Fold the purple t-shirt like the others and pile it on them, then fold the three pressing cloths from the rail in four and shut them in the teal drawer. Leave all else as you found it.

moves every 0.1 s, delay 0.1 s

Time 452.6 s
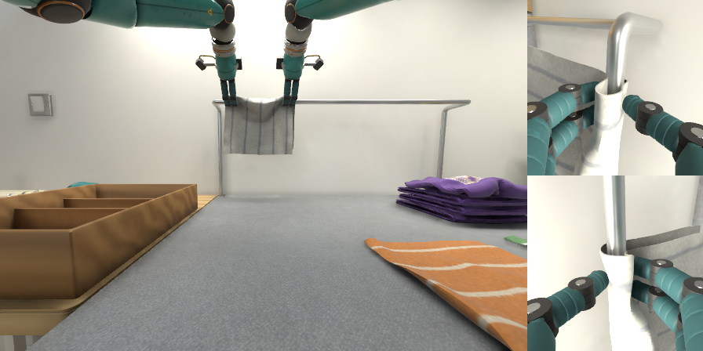C505 R520451411499557582501582443015t500486645i512518647m488518647e559440303 L474453411499558582499418558015t500515645i512483646m488483647e438449306 E500505

hold
hold
hold
hold
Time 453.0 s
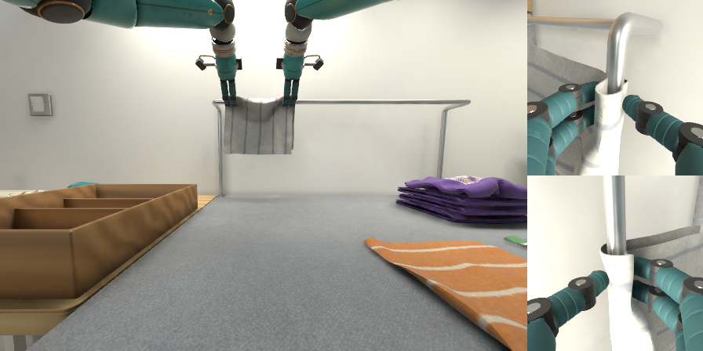C505 R520451411498557582501582443015t500486645i512518647m488518647e559440303 L474453411499558582499418558014t500515645i512483647m488483647e438449306 E500505

hold
hold
hold
hold
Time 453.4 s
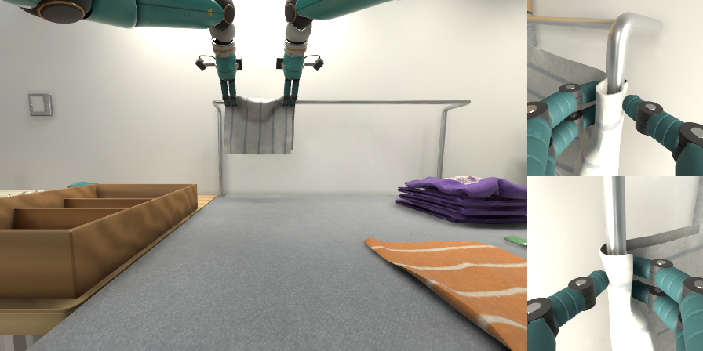C505 R520451411498557582501582443015t500486645i512518647m488518647e559440303 L474453411499558582499418558014t500515645i512483647m488483647e438449306 E500505

hold
hold
hold
hold
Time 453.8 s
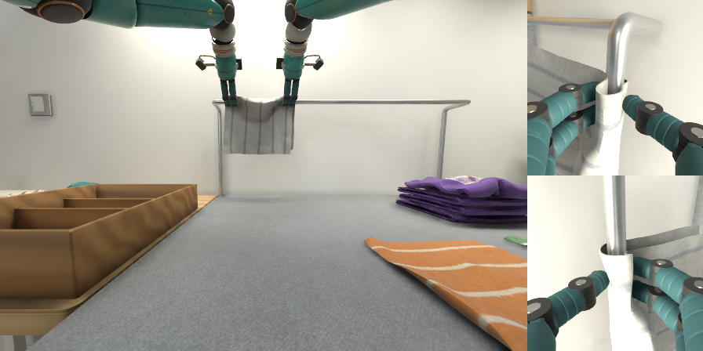C505 R520451411498557582501582443015t500486645i512518647m488518647e559440303 L474453411499558582499418558014t500515645i512483647m488483647e438449306 E500505

hold
hold
hold
hold
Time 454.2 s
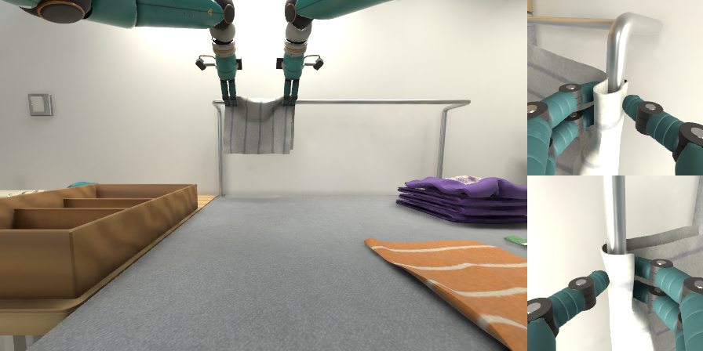C505 R520451411498557582501582443015t500486645i512518647m488518647e559440303 L474453411499558582499418558014t500515645i512483647m488483647e438449306 E500505

hold
hold
hold
hold
hold
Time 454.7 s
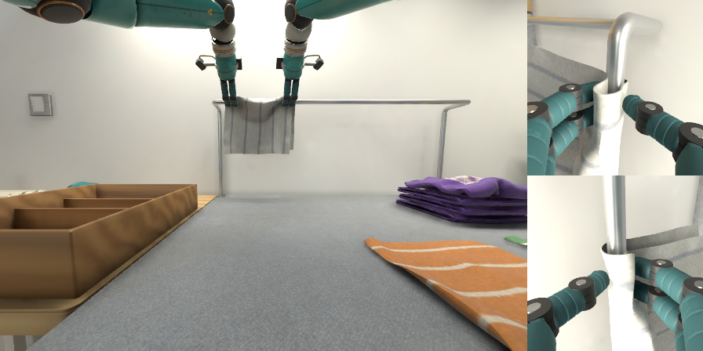C505 R520451411498557582501582443014t500486645i512518647m488518647e559440303 L474453411499558582499418558014t500515645i512483647m488483647e438449306 E500505

hold
hold
hold
hold
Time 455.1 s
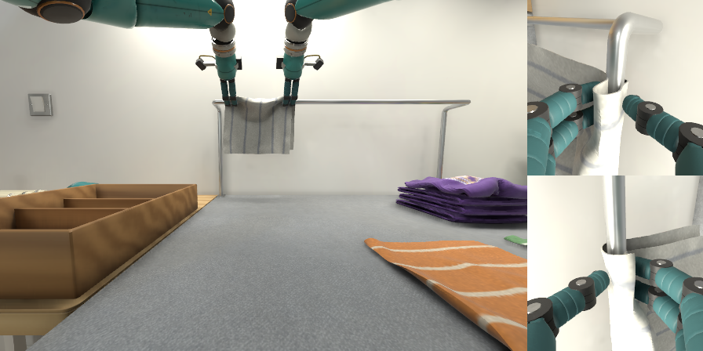C505 R520451411498557582501582443014t500487645i512518647m488518647e559440303 L474453411499558582499418558014t500515645i512483647m488483646e438449306 E500505

hold
hold
hold
hold
hold
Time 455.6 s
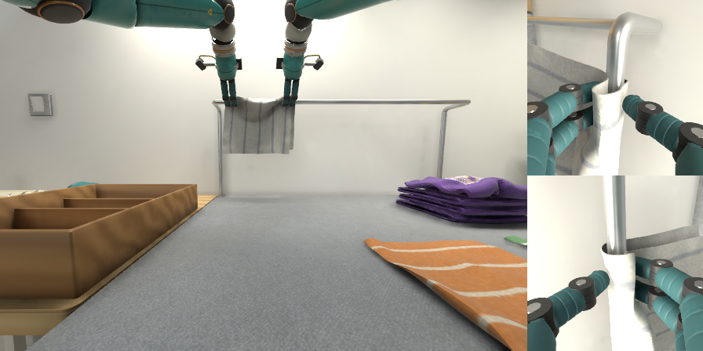C505 R520451411498557582501582443014t500487645i512518647m488518647e559440303 L474453411499558582499418558014t500515645i512483647m488483647e438449306 E500505

hold
hold
hold
hold
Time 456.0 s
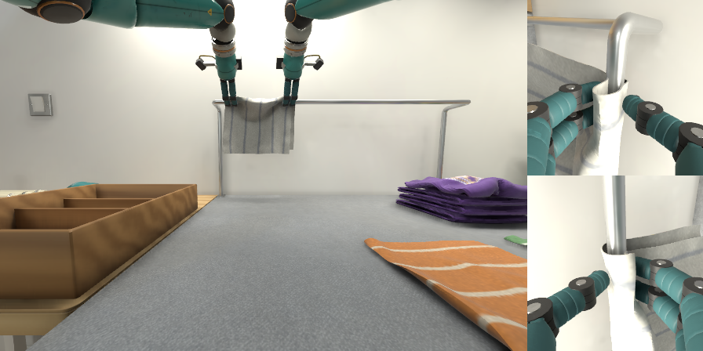C505 R520451411498557582501582443014t500487645i512518647m488518647e559440303 L474453411499558582499418558014t500515645i512483647m488483647e438449306 E500505

hold
hold
hold
hold
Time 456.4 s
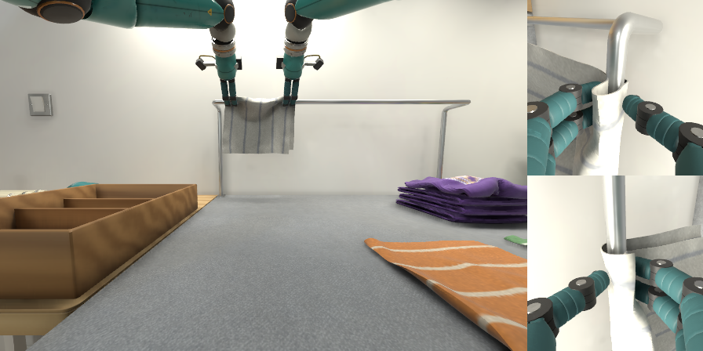C505 R520451411498557582501582443014t500487645i512518647m488518647e559440303 L474453411499558582499418558014t500515645i512483647m488483647e438449306 E500505

hold
hold
hold
hold
hold
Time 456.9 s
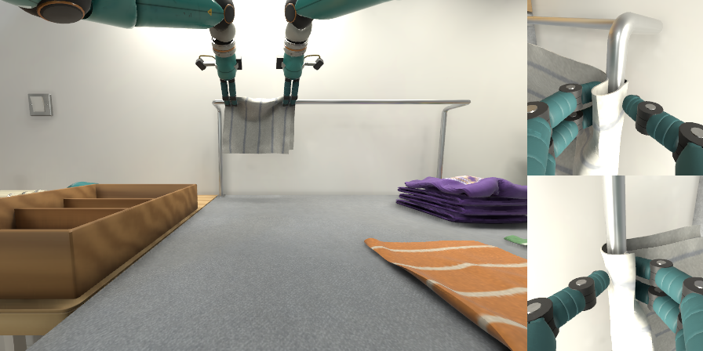C505 R520451411498557582501582443014t500487645i512518647m488518647e559440303 L474453411499558582499418558014t500515645i512483647m488483647e438449306 E500505

hold
hold
hold
hold
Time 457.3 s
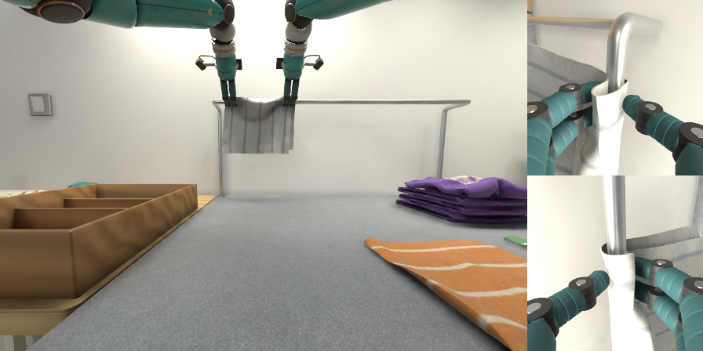C505 R520451411498557582501582443014t500487645i512518647m488518647e559440303 L474453411499558582499418558014t500515645i512483647m488483647e438449306 E500505

hold
hold
hold
hold
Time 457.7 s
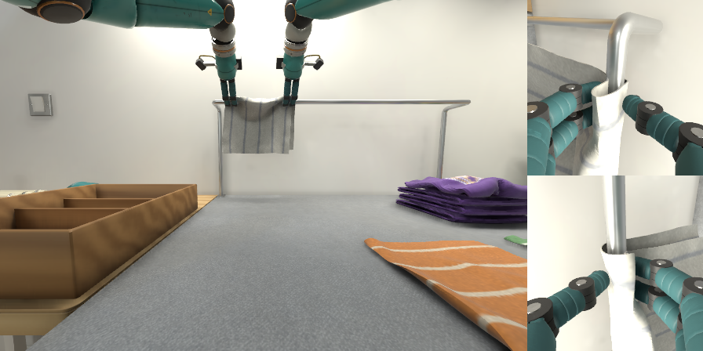C505 R520451411498557582501582443014t500487645i512518647m488518647e559440303 L474453411499558582499418558014t500515645i512483647m488483647e438449306 E500505

Rt500504498i500492498m500493498 L500500500t500494498i500506498m500506498
R501500500t500506497i500491497m500491497 L500499500t500492497i500507498m500507498
L500499500
R501500500m500492498 L500499499
